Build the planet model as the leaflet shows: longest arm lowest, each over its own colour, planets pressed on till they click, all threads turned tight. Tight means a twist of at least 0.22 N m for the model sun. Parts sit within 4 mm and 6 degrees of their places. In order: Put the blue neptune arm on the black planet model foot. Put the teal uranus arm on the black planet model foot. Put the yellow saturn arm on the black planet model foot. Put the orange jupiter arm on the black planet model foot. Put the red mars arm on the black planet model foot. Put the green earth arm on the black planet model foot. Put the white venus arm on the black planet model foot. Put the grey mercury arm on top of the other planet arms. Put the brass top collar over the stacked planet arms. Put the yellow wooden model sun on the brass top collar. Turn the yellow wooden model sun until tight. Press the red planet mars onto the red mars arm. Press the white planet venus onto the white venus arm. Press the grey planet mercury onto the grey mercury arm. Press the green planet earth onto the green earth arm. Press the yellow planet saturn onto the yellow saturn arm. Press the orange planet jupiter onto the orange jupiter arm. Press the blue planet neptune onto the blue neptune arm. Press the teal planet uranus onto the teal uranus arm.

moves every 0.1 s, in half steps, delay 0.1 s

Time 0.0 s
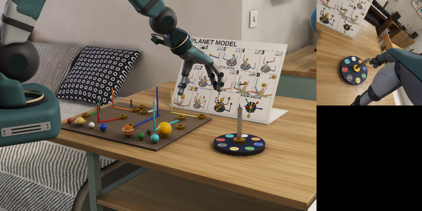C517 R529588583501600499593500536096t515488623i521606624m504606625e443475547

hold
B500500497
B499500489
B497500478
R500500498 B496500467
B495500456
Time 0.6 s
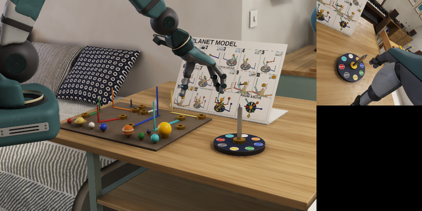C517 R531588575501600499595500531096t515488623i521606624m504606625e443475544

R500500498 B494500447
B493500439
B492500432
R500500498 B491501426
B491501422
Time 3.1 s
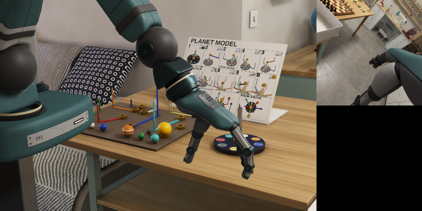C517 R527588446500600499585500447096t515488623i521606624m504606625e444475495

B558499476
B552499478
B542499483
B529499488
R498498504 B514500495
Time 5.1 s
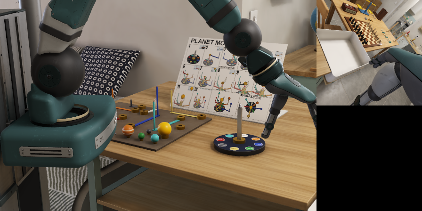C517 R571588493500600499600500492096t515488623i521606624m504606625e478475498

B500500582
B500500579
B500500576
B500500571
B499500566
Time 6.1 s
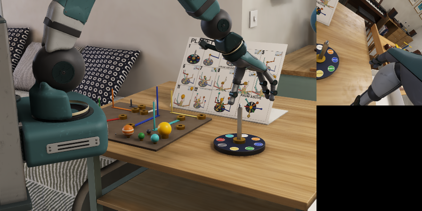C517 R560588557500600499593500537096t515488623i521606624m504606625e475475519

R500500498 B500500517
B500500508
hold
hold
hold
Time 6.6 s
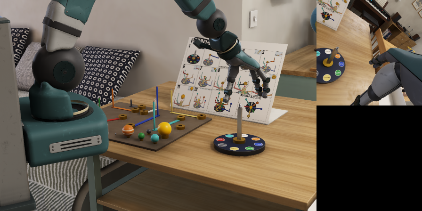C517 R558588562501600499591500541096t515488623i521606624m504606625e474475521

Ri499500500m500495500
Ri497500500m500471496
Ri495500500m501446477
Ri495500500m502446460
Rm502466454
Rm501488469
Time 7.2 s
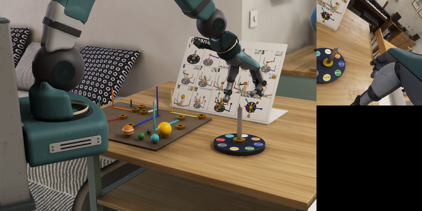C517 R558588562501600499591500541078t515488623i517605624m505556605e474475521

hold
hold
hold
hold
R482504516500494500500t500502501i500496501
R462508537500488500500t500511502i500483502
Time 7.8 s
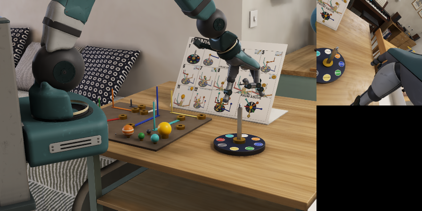C517 R558588562501600499591500541072t515488623i515605624m506544575e474475522

R442512555500484500500t500511501
R430514563500480500500t500513501i500487501
R423516571500476500500i500490500
R420518575500476500500t500505499i500490500
R418518576500474500500t500503498i500492499
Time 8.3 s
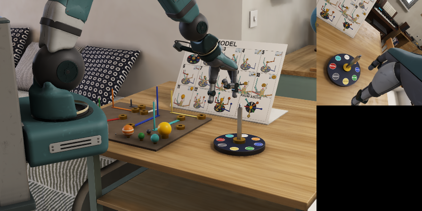C517 R541592577501600499582500557046t515503626i515585626m506544575e469474526

R418518578500474500500t500507499
R418518578500474502500t500510500i500498500
R418518578502474502500t500503500i500495500
R418518578502474500500t500514499i501483498m500500497
R416518576502474500500t500503500i500501500m501500500
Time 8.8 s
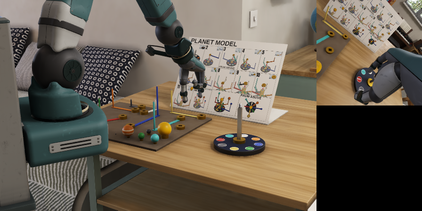C517 R523596594501600499568500573035t515511625i515578625m506544575e467475532

R416516576500474502500t499500500i500504500
R416516578500474502500t500498500i499510501m500500501
R416518578502474500500
R416522576502476500500
R416530574500476502500
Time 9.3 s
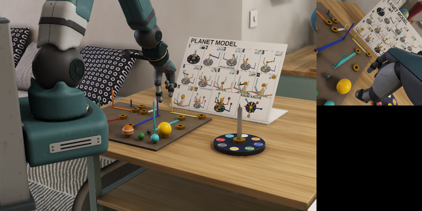C517 R503601614502600499549500587032t515515624i515578625m506544574e464478541

R421540571500478500500
R425552565502480500500
R432562562502482500500
R436568558502484500500
R441568552502486500500
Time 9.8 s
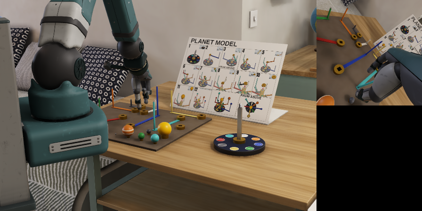C517 R484612631502600499532500595031t515515624i515578625m506544574e461486557

R452554542502488500500
R465538529500492500500
R480520516
R491508505
hold
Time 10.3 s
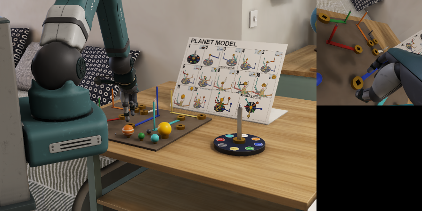C517 R474625640501600499523500597031t515515624i515578625m506544574e459496569

hold
R500516502t500501500i500499500
R500532502500500500500t500506500i500494500
R500536502t500501500i500499500
R500532502t500508499i501492499m500500499
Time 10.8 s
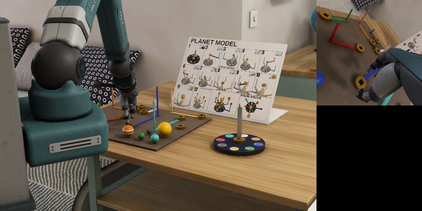C517 R473628640501600499523500597029t515516624i515577625m506544574e459498571

R500520500t500499500i500501500m500500501
Rt500499500
Rm500500501
hold
Rt500504500i500495500
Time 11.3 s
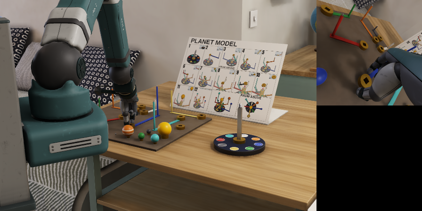C517 R473633641501600500523500597027t515518624i515576625m506544575e460501573

Rt500505500
Ri500495500
Rt500504500i500495500
Rt500504500i500495500
Ri500495500
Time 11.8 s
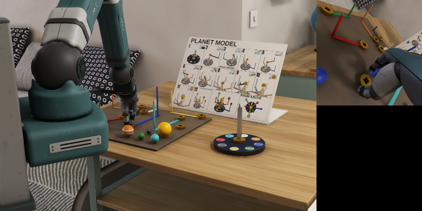C517 R473633641501600500523500597018t515523624i515569626m506543575e460501573

Rt500501500i500494500
Rt500502500i500496499m500500499
Rt500508498i501492497m500500497
Rt501513497i502488496
R502496498t501514497m500500497
R504478498i501488497m500500497
R508458499500502500500m500500497
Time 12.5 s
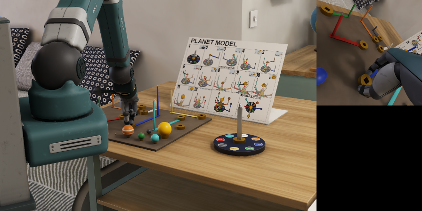C517 R473632641501600499523500597015t515525624i516566625m506544571e460501573

R517444496500504500500m500500497
R527438493500506500500m500500497
R539426492500508500500
R547414489500510500500m500500497
R552412487500510500500
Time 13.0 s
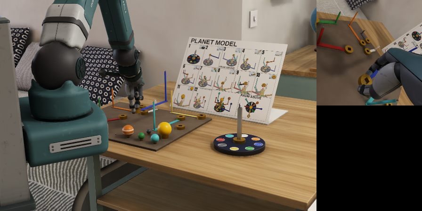C517 R480615639501600500528500596015t515525624i515566625m506544567e460492564

R549422489500510500500m500500497
R549442491500510500500
R553464489500510500500
R557488488500512500500m500501499
R560506486500512500500
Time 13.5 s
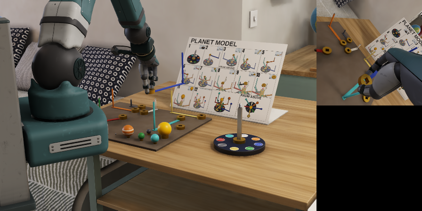C517 R493600636501600500537500593015t515525624i515566625m506544564e462483553

R558520486500512500500
R560528486500512500500
R570542483500514500500
R580556480500514500500
R589564478500516500500
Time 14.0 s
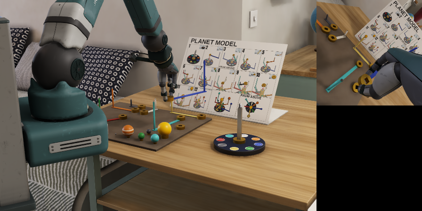C517 R509608633501600499548500588016t515525624i515566625m506545563e469487555

R593566477500518500500
R593566477500516498500
R589564478500516498500
R574554481500512498500
R556546485500510498500
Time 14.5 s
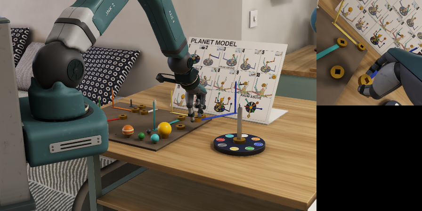C517 R532625627500600499561501580016t515525624i515566625m506545563e484500561

R535542489
R521540494500504498500
R509526495
hold
R500500498
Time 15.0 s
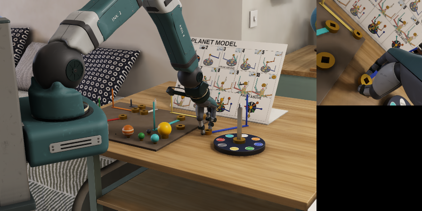C517 R539634626501600499563500577016t515525624i515566625m506545563e491509563

hold
R502500500502504500500t500511497i502489497
R502500498509518509500t499508498i501491498
R502500496516534518500t499507498i501493498
R505500494524544520500t500506499i501494499
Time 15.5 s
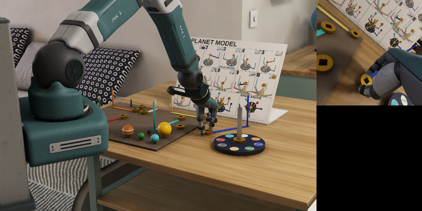C517 R539635625495600506573500569016t514525624i515566625m506545563e491509563

R505502492530550521500t501505499i501495499
R503502490534550521500m500500501
R501502490536548520500t501504499m500500502
R501504490535540515500i501496499m500500503
R499504492531532511500
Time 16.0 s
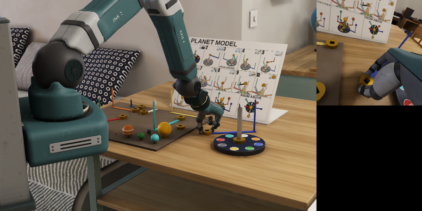C517 R539635625487591540595500532017t514524624i515567625m506545565e493510562

R500502496520518506500t501504500
R500500498m500499501
Rm500499501
hold
Rt501505499i500495499m500500501
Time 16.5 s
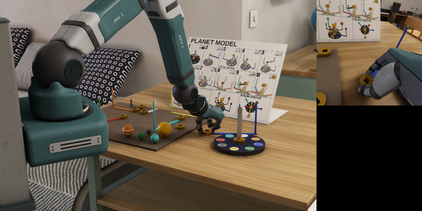C517 R539635625488587548597500524016t515525624i516567625m506544567e494511562

Rt502510498i501490498
R500496498t502515496i502485496m500501499
R502478496t502515496m500501498
R505458492500502500500t502516496i502485496m500500497
R512446483500504500500m500500497
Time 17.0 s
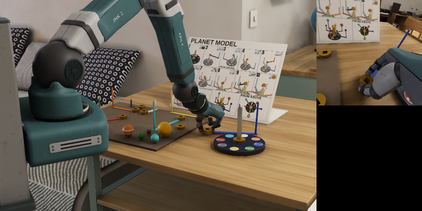C517 R540630624488587548597500524015t515526624i516566625m506545565e492507560

R521442472500506500500
R528434459500510500500i501484495
R533424449500512500500
R535418445500512500500
R535418447500512500500
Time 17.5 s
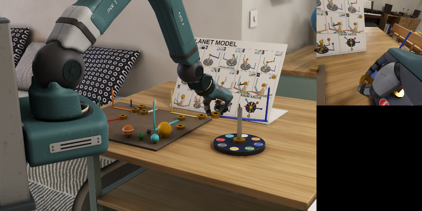C517 R546614614492587549599500516015t516526624i515566625m506544563e490496552

R535420451500512500500
R533424455500510500500
R530436457498510500500
R530454457498510500500
R533476455500510500500
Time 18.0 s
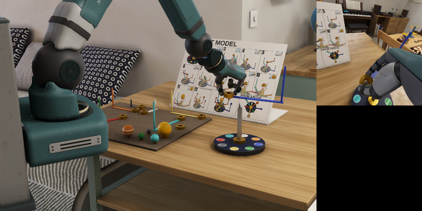C517 R555594601497587550600500505015t516526624i515566625m506544563e482483537

R533494455500512500500
R526514462
R516528475500506500500
R507524489
hold
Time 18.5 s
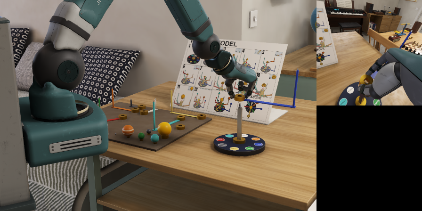C517 R561597594501587550600500499015t516526624i515566625m506544563e486484535

hold
hold
hold
hold
R502506500
R502512502
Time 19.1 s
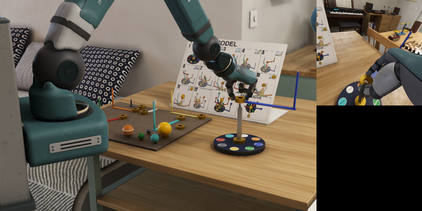C517 R561598593501587550600500498015t516526624i515566625m506544563e486484535

R502516502t500515496m500501499
R500514502
R500514500
R500514500
R500516500
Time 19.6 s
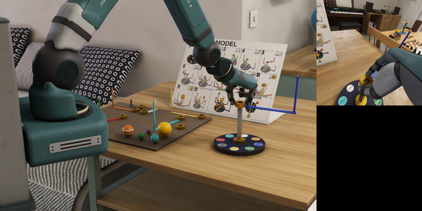C517 R561602594501587550600500499015t515526624i515566625m506545562e488487537

R500514500
R500514498
R500514498
R500510500
hold
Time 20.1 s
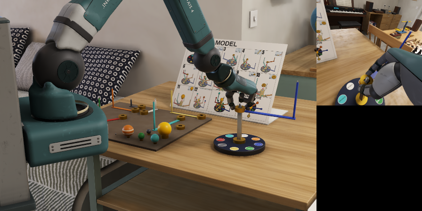C517 R561606594501587550600500499015t515526624i515566625m506545562e490489538

hold
hold
R500520498
R500540498
R500556500
R500558500
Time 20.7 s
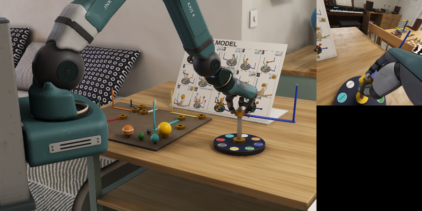C517 R561611594501587550600500499015t515526624i515566625m506545562e494493541

R500560498
R500558498
R500552498
R500542498
R500524498
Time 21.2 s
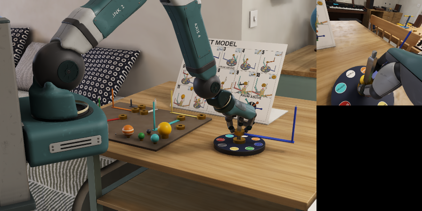C517 R561626594501587550600500499015t515526624i515566625m506545562e501503545

hold
hold
Rt500512497i502489497
Rt500504499i501496499
Rt500499500i500501500
Rt500497500i500503500
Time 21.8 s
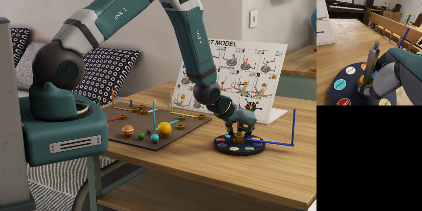C517 R561628594501587550600500499017t516525624i515566625m506545562e502504546

R500500500t500495500i500505500
Rt499489500i500512500m500499505
Rt500492500i500510500m500499506
Rt500495500
Rm500500506
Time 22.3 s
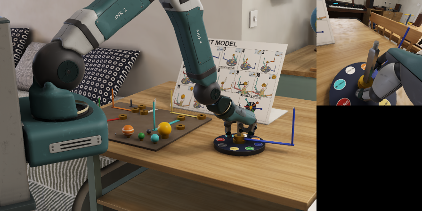C517 R561628594501587550600500499031t515515624i515578625m506544567e502504546

Rm500500506
Rt500501500
Rm500499503
R500496500
R500472500
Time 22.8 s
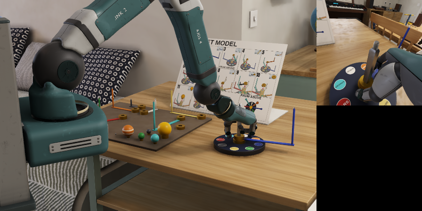C517 R561628594501587550600500499031t515515624i515579625m506544574e502504546

R500444500
R500420500
R498406500
R500402500498498500500
R495410506496496500500
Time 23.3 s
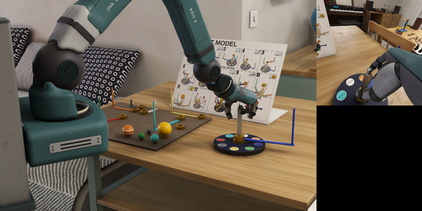C517 R561610594501587550600500499031t515516624i515579625m507543574e494493541

R486436525492488501500
R473466548486476501500
R461500571478464498500
R451522586472454495500
R445536593471448491500
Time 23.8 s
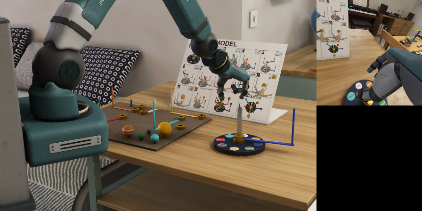C517 R555600604493592537598500519031t515516624i515579625m507543574e485486539

R442538599471444489500
R438538598473442485500
R436538598475440484500
R436540596478438480500
R434540596480438478500
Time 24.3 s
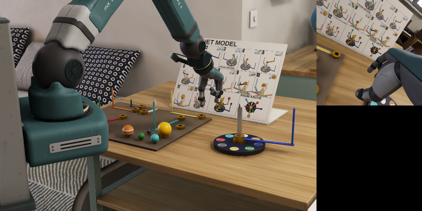C517 R540610628493599508575500566031t515516624i515579625m507543574e484494554

R432540596482438476500
R433540594484438474500
R433540590489442473500
R438538584493446473500
R449530567496458478500
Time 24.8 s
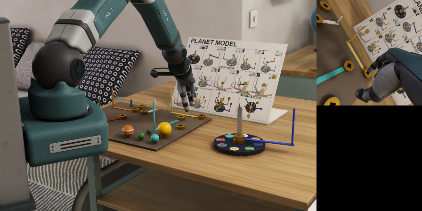C517 R523622653519598495524501597031t515516624i515579625m507543574e479508571

R461522546500472484500
R478512524501486492500
hold
hold
hold
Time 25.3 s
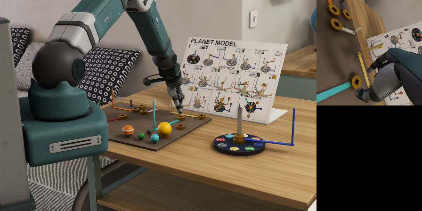C517 R518625660527596497511500599031t515516624i515579625m507543574e477512575

R498516500
R500534500
R500542500
R500536500
R500522498
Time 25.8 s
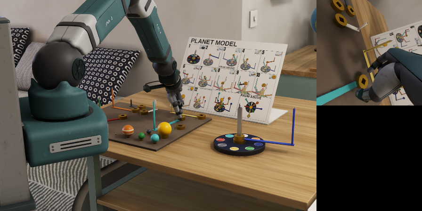C517 R518632660527596497511500599031t515516624i515579625m507543574e478517577

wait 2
Rt500499500i500499500
Rt500504500i500495500
hold
Ri500495500
Rt500504500i500495500
